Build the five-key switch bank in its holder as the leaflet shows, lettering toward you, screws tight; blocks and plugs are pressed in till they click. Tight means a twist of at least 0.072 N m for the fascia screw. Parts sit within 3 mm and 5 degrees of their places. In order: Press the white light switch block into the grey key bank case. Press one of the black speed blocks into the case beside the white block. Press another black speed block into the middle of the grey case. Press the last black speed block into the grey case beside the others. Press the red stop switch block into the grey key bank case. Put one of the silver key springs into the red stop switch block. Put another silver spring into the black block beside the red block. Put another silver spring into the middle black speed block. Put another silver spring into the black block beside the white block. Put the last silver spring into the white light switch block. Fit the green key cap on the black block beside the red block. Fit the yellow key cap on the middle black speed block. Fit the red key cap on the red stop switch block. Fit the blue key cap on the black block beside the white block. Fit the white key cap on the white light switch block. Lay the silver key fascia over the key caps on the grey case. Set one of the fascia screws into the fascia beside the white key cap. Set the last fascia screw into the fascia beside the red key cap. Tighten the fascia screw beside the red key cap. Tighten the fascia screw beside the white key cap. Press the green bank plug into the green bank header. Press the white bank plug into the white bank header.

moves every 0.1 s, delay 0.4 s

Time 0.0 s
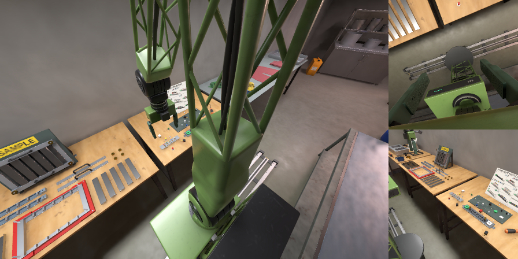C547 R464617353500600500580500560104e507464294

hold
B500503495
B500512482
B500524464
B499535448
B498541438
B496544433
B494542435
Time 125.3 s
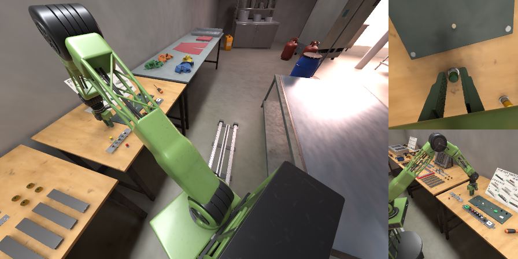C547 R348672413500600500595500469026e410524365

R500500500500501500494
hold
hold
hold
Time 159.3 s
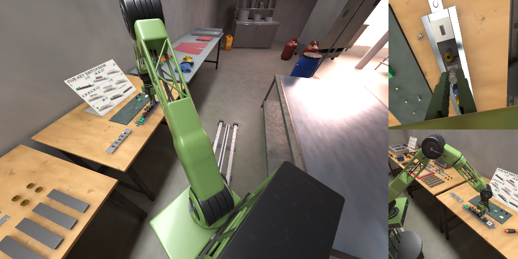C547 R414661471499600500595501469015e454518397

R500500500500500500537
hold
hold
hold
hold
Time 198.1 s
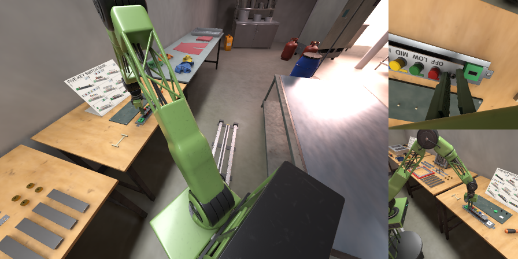C547 R403662437500600500530500404013e445508379

R500500500500459500500
R500500500500459500500
R500500500500459500500
R500500500500459500500
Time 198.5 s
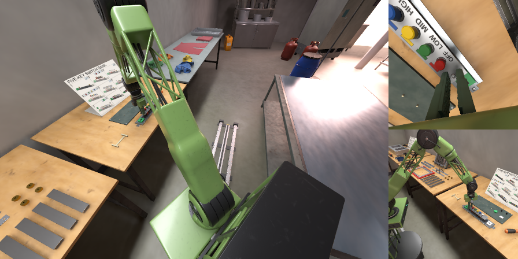C547 R403662437500600500579500439013e445508379

R500500500500459499500
R500500500500458499500
R500500500500458500500
R500500500500459500500
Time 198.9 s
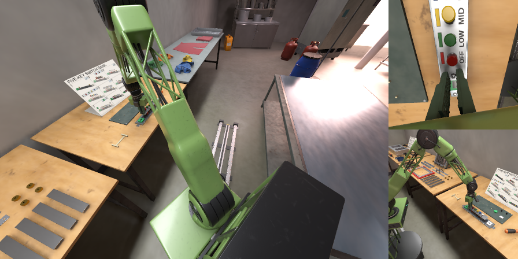C547 R403662437500600500600500496013e445508379

R500500500500459500500
R500500500500459500500
R500500500500459500500
R500500500500459500500
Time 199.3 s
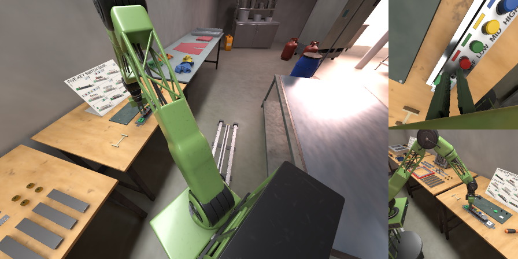C547 R403662437500600500584500555013e445508379

R500500500500458500500
R500500500500458500500
R500500500500459500500
R500500500500459500500
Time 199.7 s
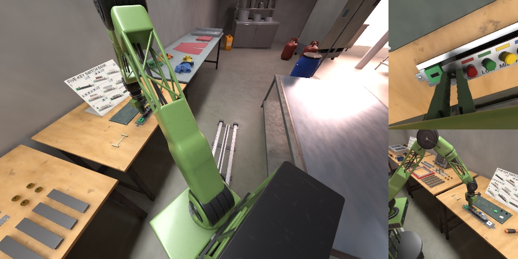C547 R403662437500600500538500593013e445508379

R500500500500459500500
R500500500500459500500
R500500500500459500500
R500500500501459500500
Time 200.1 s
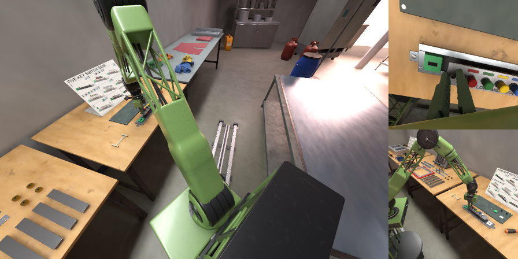C547 R403662437500600500477500597013e445508379

R500500500501458500500
R500500500500458500500
R500500500500459500500
R500500500500459500500
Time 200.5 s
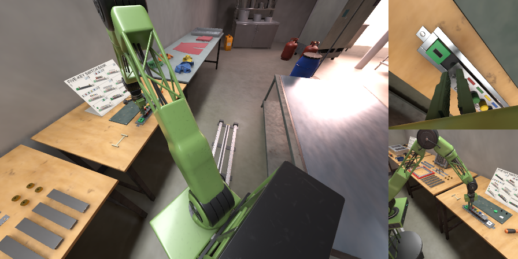C547 R403662437500600500425500566013e445508379

R500500500500459500500
R500500500500462500500
R500500500500476500500
R500500500500491500500
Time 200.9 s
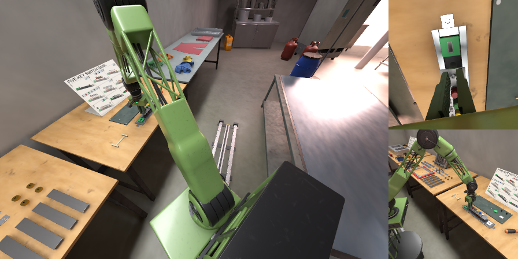C547 R403662437500600500401500511013e445508379

hold
hold
R500500500500517500494
R500500500500534500500
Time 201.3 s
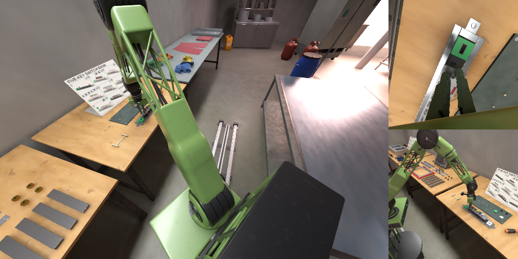C547 R403662437500600500408500461013e445508379

R500500500500541500500
R500500500500542500500
R500500500500542500500
R500500500500541500497
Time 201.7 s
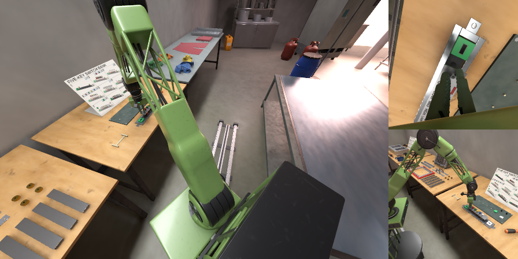C547 R403662437500600500405500468011e445508379

R500500500500541500500
R500500500500541500500
R500500500500541500500
R500500500500542500500
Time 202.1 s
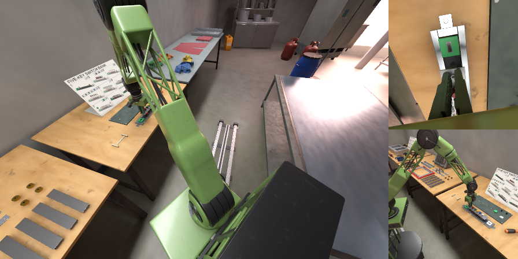C547 R403662437500600500404500529008e445508379

R500500500500542500500
R500500500500541501500
R500500500500541501500
R500500500500541500500
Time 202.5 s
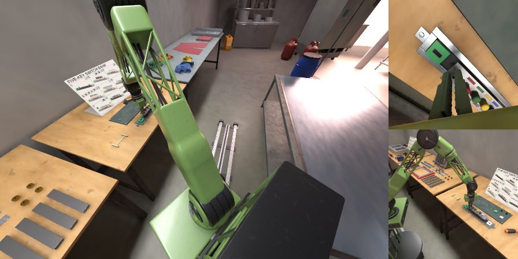C547 R403662437500600500438500579008e445508379

R500500500500541500500
R500500500500542500500
R500500500500542500500
R500500500500541500500
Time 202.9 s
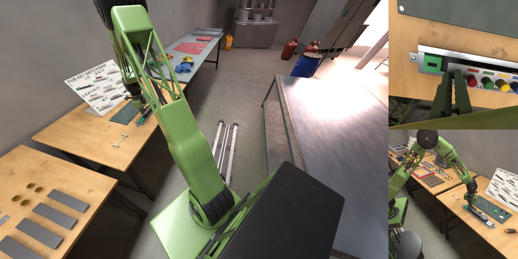C547 R403662437500600500495500600008e445508379

R500500500500541501500
R500500500500541501500
R500500500500542500500
R500500500500542500500
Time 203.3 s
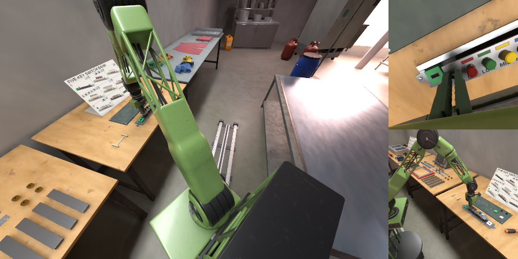C547 R403662437500600500554500584008e445508379

R500500500500541500500
R500500500500541500500
R500501500500541500500
R500501500500541501500
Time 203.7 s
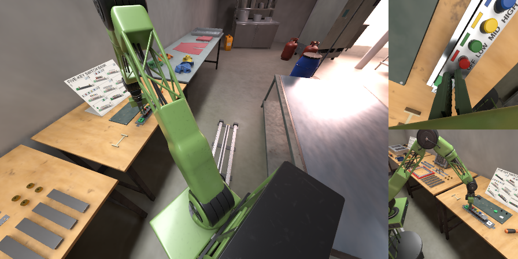C547 R403662437500600500593500538008e445508379

R500501500500542501500
R500501500500542500500
R500501500500541500500
R500501500500541500500
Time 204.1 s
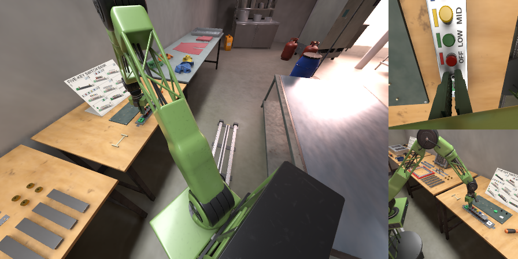C547 R403662437500600500598500478008e445508379

R500501500500541500500
R500501500500541500500
R500501500500542500500
R500501500500542500500
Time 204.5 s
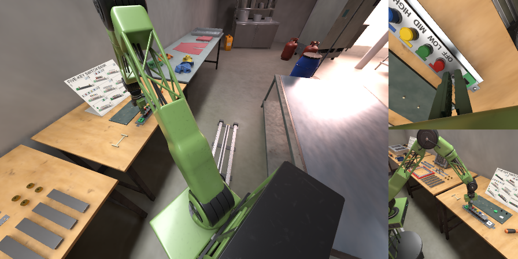C547 R403662437500600500567500426008e445508379

R500501500500541500500
R500501500500541501500
R500501500500541501500
R500501500500539500500
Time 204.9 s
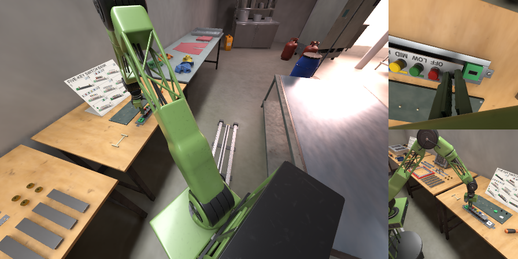C547 R403662437500600500504500400008e445508379

R500501500500525500500
R500501500500509500500
hold
hold
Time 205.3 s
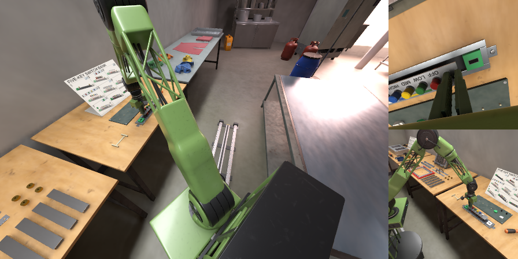C547 R403663437500600500452500412008e445508379

R500501500500482500506
R500501500500465500500
R500500500500458500500
R500500500500458500500
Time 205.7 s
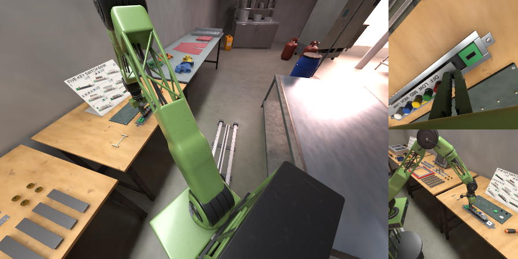C547 R403663437500600500434500425008e445508379

R500500500500458500500
R500500500500459500500
R500499500500459500500
R500499500500459500500
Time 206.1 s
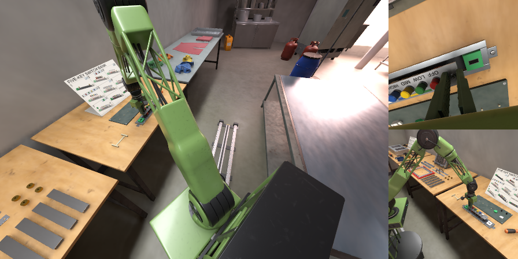C547 R403663437500600500468500405014e445508379

R500500500500458500500
R500500500500458500500
R500500500500459500500
R500500500501459500500
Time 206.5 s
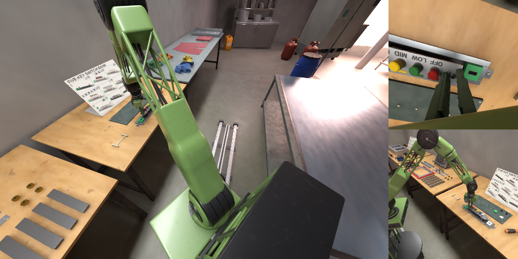C547 R403662437500600500529500404014e445508379

R500500501501459500500
R500500500500459500500
R500500500500459500500
R500500500500458500500
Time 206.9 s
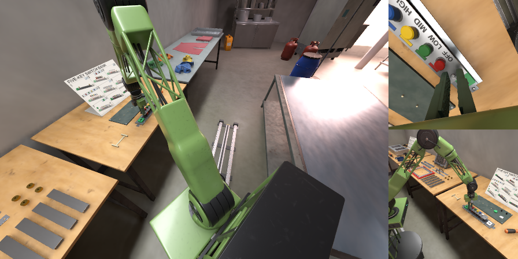C547 R403662437500600500579500439014e445508379

R500500500500458499500
R500500500500459499500
R500500500500459500500
R500500500500459500500
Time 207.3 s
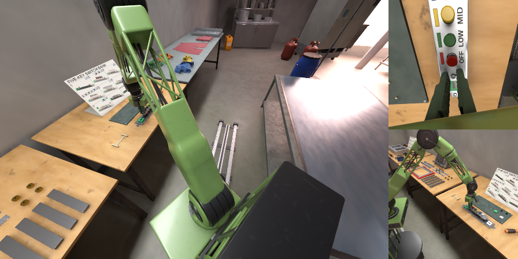C547 R403662437500600500600500495014e445508379

R500500500500459500500
R500500500500459500500
R500500500500459500500
R500500500500458500500
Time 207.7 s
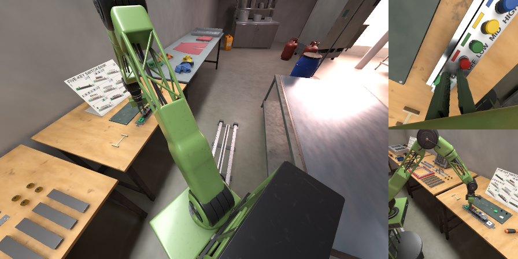C547 R403662437500600500580500560014e445508379

R500500500500458500500
R500500500500459500500
R500500500500459500500
R500500500500459500500
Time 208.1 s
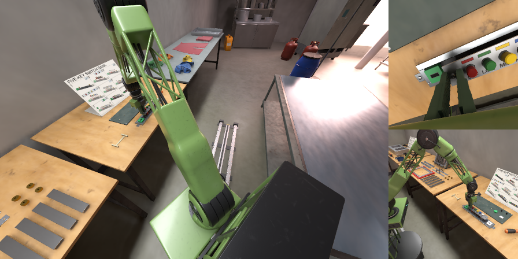C547 R403662437500600500538500592014e445508379

R500500500500459500500
R500501500500458500500
R500500500501458500500
R500500500501459500500
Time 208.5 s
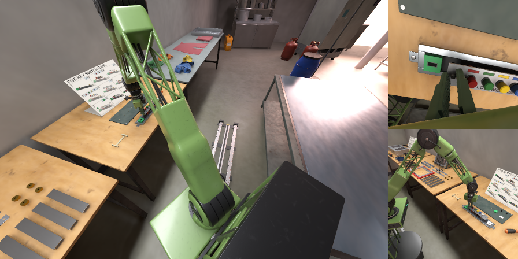C547 R403662437500600500478500597014e445508379

R500500500500459500500
R500500500500459500500
R500500500500459500500
R500500500500459500500
